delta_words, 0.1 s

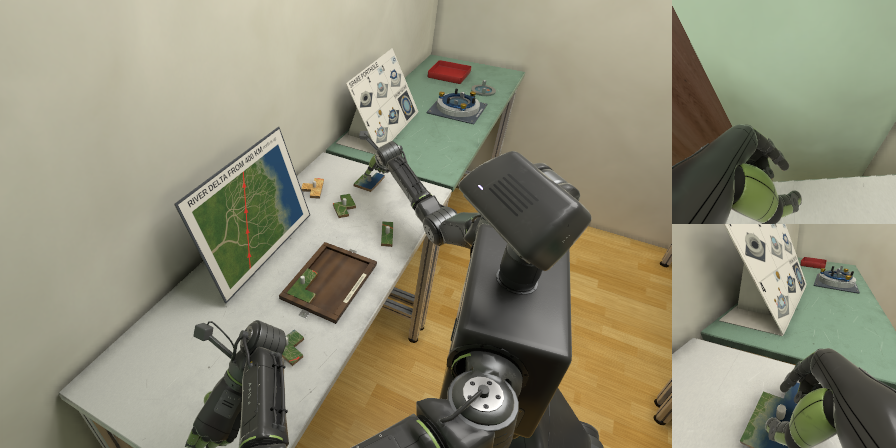R 121 930 1418, -44 86 26, 51 0 86, 21, tips 15 22 124, 15 72 126, 6 43 74, -10 40 66, -22 39 59. L -257 862 439, -48 87 12, 22 -1 98, 16, tips 15 -25 125, 15 -68 126, 6 -43 75, -10 -40 66, -21 -39 59. Base. Camera 983, 0 64 77, 100 0 0

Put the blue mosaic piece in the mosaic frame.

R left 1 down 10 tipaway 0t500500500m500500500r500500500l500500500 L right 0 tipaway 0 close 1t500500500i500500500m500500500r500500500l500500500 B500500500
